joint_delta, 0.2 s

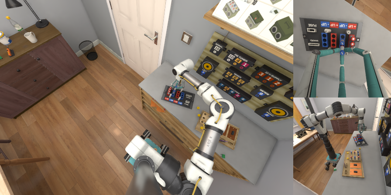R joints 104 -5 -112 70 111 -73 -13, 614 154 117, -1 1 -100, 12 99 1, 12, tips 0 -12 199, 11 7 199, -11 6 199. Torso joints 363. Base. Camera 51 36 1045, 31 26 -92, 63 -77 0

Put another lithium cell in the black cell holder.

R498500500498499500499488t500509497i489494495m511493495 B500500500
